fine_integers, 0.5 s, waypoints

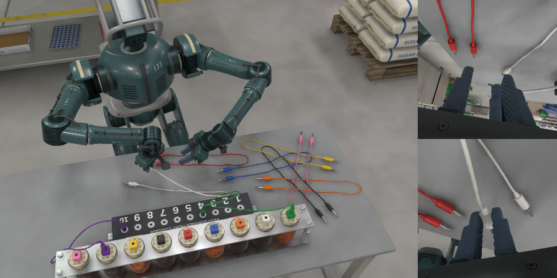R 391 -90 906, -19 -13 -97, 54 -84 1, 14. L 410 44 924, -33 -62 -71, 88 -48 0, 36. Base. Camera 1255 -203 2050, -60 25 -76, 39 92 -1
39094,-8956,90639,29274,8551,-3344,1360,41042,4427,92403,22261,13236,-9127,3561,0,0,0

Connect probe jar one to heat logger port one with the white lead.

31429,-3553,93877,31360,2447,-21,0,41073,-4782,91835,22269,13236,-9121,3561,-11,-10,-2
